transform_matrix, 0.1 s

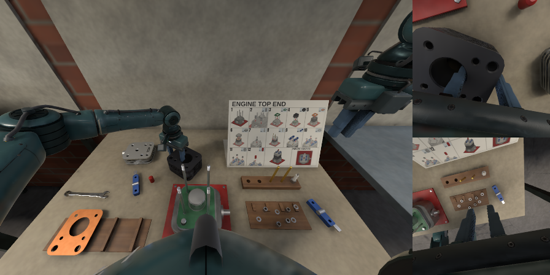R 377 -332 317, 1 0 -100, -1 -100 0, 23. L 524 131 58, -1 1 -100, 46 89 0, 51. Base. Head 0 41. Camera 114 0 528, 75 0 -66, 0 -100 0
right matrix: 1.000 -0.015 0.009 0.377 -0.015 -1.000 0.000 -0.332 0.009 0.000 -1.000 0.317; gripper: 0.023
left matrix: -0.886 0.464 -0.007 0.524 0.464 0.886 0.009 0.131 0.010 0.005 -1.000 0.058; gripper: 0.051
base: 0.000 0.000 0.000
head: -0.001 0.719

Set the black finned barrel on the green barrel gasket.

right matrix: 1.000 -0.015 0.009 0.377 -0.015 -1.000 0.001 -0.332 0.009 -0.001 -1.000 0.316
left matrix: -0.953 0.303 -0.009 0.517 0.303 0.953 0.016 0.134 0.014 0.013 -1.000 0.059; gripper: 0.042
